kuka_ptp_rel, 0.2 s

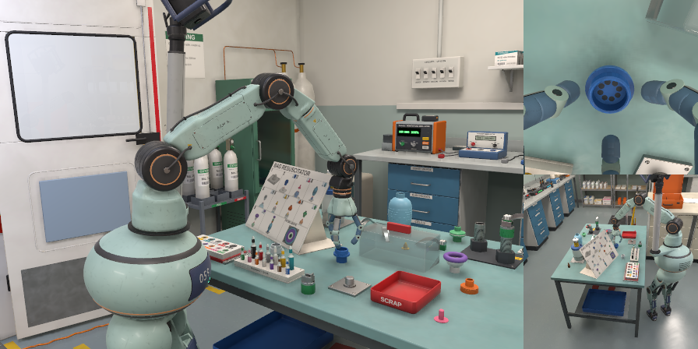R joints -38 51 85 -5 40 87, 443 358 853, 0 0 -100, 70 -72 0, 60, tips 0 -38 147, 33 19 147, -33 19 147. Torso joints 311. Base. Camera 514 -1104 1342, -22 96 -18, 98 22 -3

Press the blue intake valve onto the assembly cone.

PTP_REL {A1 -0.04, A2 0.06, A3 -0.06, A4 -0.02, A5 0.02, A6 0.06}
GRIP(60.1)
